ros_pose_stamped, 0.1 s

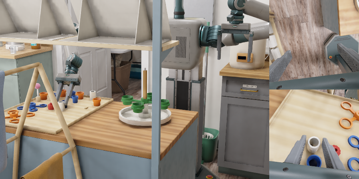R 683 -429 53, 70 10 -71, 15 -99 0, 45. L 427 400 304, 0 0 -100, 0 -100 0, 128. Base. Camera 2226 708 618, -88 -41 -26, -42 91 0
right_pose: {position: {x: 0.6832, y: -0.4292, z: 0.0534}, orientation: {x: -0.921, y: -0.069, z: -0.383, w: 0.028}}
right_gripper: {position: 0.0447}
left_pose: {position: {x: 0.4272, y: 0.3997, z: 0.3039}, orientation: {x: -1.000, y: -0.001, z: 0.001, w: 0.000}}
left_gripper: {position: 0.1280}
base: {forward: 0.0000, left: 0.0000, turn_left: 0.000}

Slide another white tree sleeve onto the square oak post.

right_pose: {position: {x: 0.6832, y: -0.4294, z: 0.0422}, orientation: {x: -0.921, y: -0.070, z: -0.383, w: 0.028}}
left_pose: {position: {x: 0.4273, y: 0.3998, z: 0.3037}, orientation: {x: -1.000, y: -0.001, z: 0.001, w: 0.000}}
base: {forward: 0.0001, left: 0.0000, turn_left: 0.000}
